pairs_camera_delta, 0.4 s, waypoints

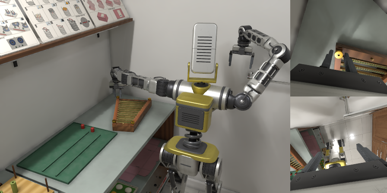R 583 -192 1647, 1 91 42, 90 18 -40, 110. L -215 -5 2107, 1 91 42, 99 4 -11, 35. Base. Camera 960, -1 -91 -42

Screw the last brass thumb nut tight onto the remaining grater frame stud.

R: position x=+0 y=+0 z=+0 | L: position x=+0 y=+0 z=+0 rotation rx=+0.0 ry=-1.8 rz=-0.8 grip=-35
